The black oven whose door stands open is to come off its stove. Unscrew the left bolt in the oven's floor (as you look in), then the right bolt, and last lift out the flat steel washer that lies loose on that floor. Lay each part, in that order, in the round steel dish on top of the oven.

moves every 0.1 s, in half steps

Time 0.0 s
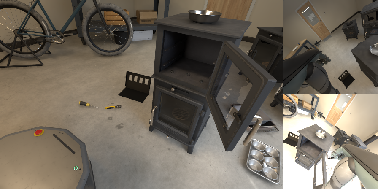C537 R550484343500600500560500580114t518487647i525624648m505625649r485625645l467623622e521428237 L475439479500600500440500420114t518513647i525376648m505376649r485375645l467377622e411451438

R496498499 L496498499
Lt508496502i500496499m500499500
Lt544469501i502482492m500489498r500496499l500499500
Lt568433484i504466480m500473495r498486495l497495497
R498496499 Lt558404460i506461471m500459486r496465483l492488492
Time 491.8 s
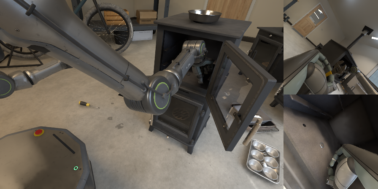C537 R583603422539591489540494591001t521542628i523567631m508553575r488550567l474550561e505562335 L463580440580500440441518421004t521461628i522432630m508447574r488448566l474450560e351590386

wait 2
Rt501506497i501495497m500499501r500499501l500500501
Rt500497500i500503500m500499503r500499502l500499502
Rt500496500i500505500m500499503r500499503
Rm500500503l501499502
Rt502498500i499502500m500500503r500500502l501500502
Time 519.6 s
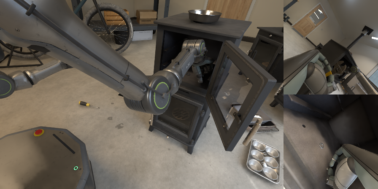C537 R583602423540591489540494591000t521541628i523566630m507553575r489549567l474548561e505562335 L463580439580500440441518421004t521461629i522432630m508447574r488448566l474450560e351590386

hold
Rm500501499r499502499l500501499
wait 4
Rt501504498i501496498m500500501r500500501l500500501
Rt500497500i500504500m500500503r500499502l500499502
Rt500496500i500505500r500499503
Rt501496500i499505500m500499503r500499503l501499502
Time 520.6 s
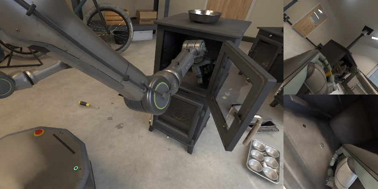C537 R583603423539591489540494591005t521538628i523570630m507553577r488550569l474548562e505562335 L463580440580500440441517421004t521461629i522432630m508447574r488448566l474450560e351590386

Ri498502500m500499503l501500502
Rt502499500r500500502l501500502
Rt502500500i499499500m500500502
Rt501503499i500496499r500500502l500500501
Rt500508498i501491498l500500501
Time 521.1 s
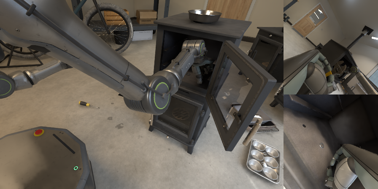C537 R583603423539591489540494591006t524538628i521570630m507552580r488550572l474548565e505562335 L463580440580500440441518421004t521461629i522432630m508447574r488448566l474450560e351590386

Rt500511497i502489497m500500501
Rt498509498i501491497
Ri502491496m500500502l501500501
Rt497509497r500500501
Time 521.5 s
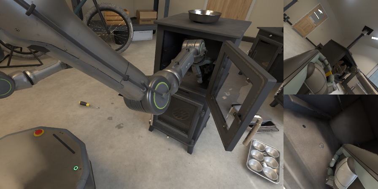C537 R583602423540591489540494591000t522541629i522566630m507552581r488550573l474548566e505562335 L463580440580500440441518421004t521461629i522432630m508447574r488448566l474450560e351590386

Ri503491496
Rt497510496
Rt497511496i502491496
Ri501491496
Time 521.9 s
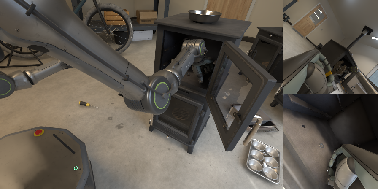C537 R583602423540591489540494591000t518542629i526565631m507552582r488550573l475548566e505562335 L463580439580500440441518421004t521461629i522432630m508447574r488448566l474450560e351590386

Rt498512496i501490496
hold
Rt495503499i503499499
R501500498t494500499i503502499
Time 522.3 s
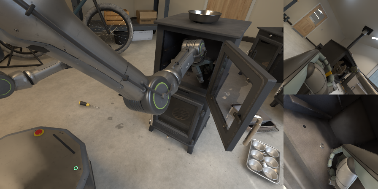C537 R582603423539591489540494591000t514543629i530562630m507552582r488550573l475548566e504562335 L463580440580500440441518421004t521461629i522432630m508447574r488448566l474450560e351590386

Rt494498499i503505500
Rt499496499i501505500
Rt505495499i495505500
Rt511496500i491504500
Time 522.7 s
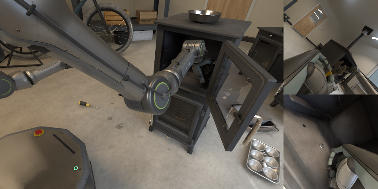C537 R583603422539591489540494591004t514539628i529569630m507552582r488550573l475548566e505562335 L463580440580500440441518421004t521461629i522432630m508447574r488448566l474450560e351590386

Rt511497500i490503500
Rt507500500i494499500
Rt503506498i498494498
Rt501511497i501489497
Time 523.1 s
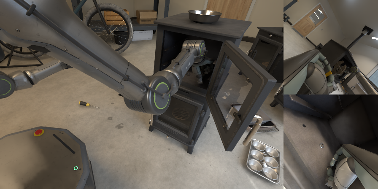C537 R583603422540591489540494591001t523541627i522567629m507552582r488550573l475548566e505562335 L463580440580500440441518421004t521461629i522432630m508447574r488448566l474450560e351590386

Rt499510497i502489496
hold
Rt498509497
Rt497509496i502491495
Rt497510496i503491495
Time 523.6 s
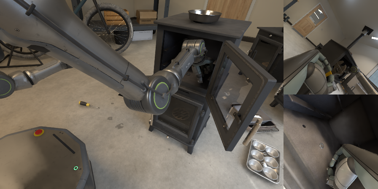C537 R583602423540591489540494591000t521541629i522566630m507552582r488550573l475548566e505562335 L463580439580500440441518421004t521461629i522432630m508447574r488448566l474450560e351590386

Rt497510496
Rt498511496i503490496
Rt498511496
Rt498512496i500490496
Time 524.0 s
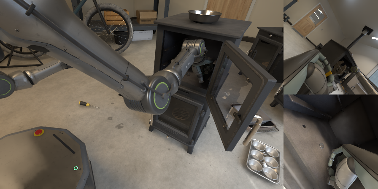C537 R583602423539591489540494591000t517542629i529565631m507552582r488550573l475548566e505562335 L463580439580500440441518421004t521461629i522432630m508447574r488448566l474450560e351590386

Rt495503499i502498499
Rt494501499i503500499
Rt494499499i503503500
Rt498497499i502504500
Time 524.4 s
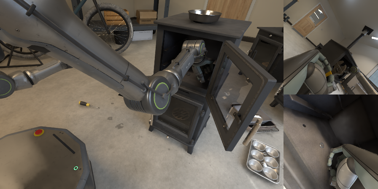C537 R583603422539591489540494591000t510543629i532565630m507552582r488550573l475548566e504562335 L463580440580500440441518421004t521461629i522432630m508447574r488448566l474450560e351590386

Rt503495500i497505500
Rt509495500i492505500
Rt512496500i490504500
Rt509499500i493501500
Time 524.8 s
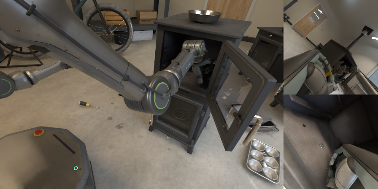C537 R583603422539591489540494591007t521537628i523571630m507552582r488550573l475548566e505562335 L463580440580500440441518421004t521461629i522432630m508447574r488448566l474450560e351590386

Rt504504499i497496499
Rt501509497i500490497
Rt501511497i502488497
Rt499508498i502491497
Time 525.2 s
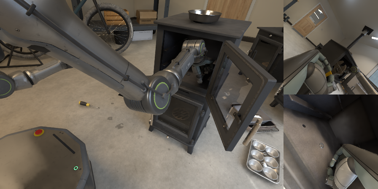C537 R583602423540591489540494591001t523541629i522566630m507552582r488550573l475548566e505562335 L463580440580500440441518421004t521461629i522432630m508447574r488448566l474450560e351590386

Rt498509497
Rt497509496i502491495
Rt497510496
Rt497510496i502491495
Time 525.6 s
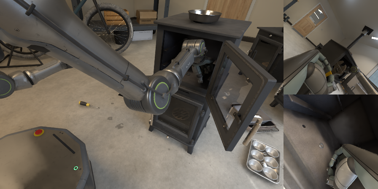C537 R583602423540591489540493591000t520541629i524566631m507552582r488550573l475548566e505562335 L463580439580500440441518421004t521461629i522432630m508447574r488448566l474450560e351590386

Rt497511496
Ri502490496
Rt498512496
hold
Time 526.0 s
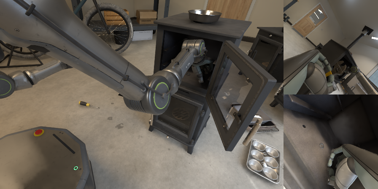C537 R582602423539591489540494591000t517542630i530564631m507552582r488550573l475548566e504562335 L463580440580500440441518421004t521461629i522432630m508447574r488448566l474450560e351590386

Rt495502499i502499499
Rt494499499i503503500
Rt495498499i504505500
Rt500496499i500506500
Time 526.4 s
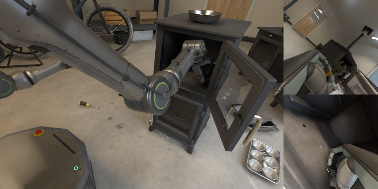C537 R583603423539591489540494591000t510542629i533566630m507552582r488550573l475548566e505562335 L463580440580500440441517421004t521461629i522432630m508447574r488448566l474450560e351590386

Rt506495499i494506500
Rt511495500i490504500
Rt511497500i491502500
Rt507502500i496498500
